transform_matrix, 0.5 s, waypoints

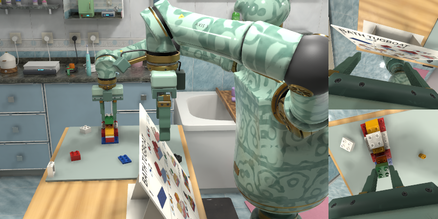R 570 -290 100, 0 0 -100, -100 -6 0, 30. L 405 295 314, -1 1 -100, 0 -100 -1, 110. Base. Camera 452 1025 619, -6 -93 -35, -100 7 0
right matrix: 0.055 -0.998 -0.003 0.570 -0.998 -0.055 -0.001 -0.290 0.001 0.003 -1.000 0.100; gripper: 0.030
left matrix: 1.000 0.000 -0.006 0.405 0.000 -1.000 0.005 0.295 -0.006 -0.005 -1.000 0.314; gripper: 0.110
base: 0.000 0.000 0.000

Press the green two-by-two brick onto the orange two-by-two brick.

right matrix: 0.070 -0.998 0.002 0.571 -0.998 -0.070 -0.003 -0.298 0.003 -0.002 -1.000 0.092; gripper: 0.020
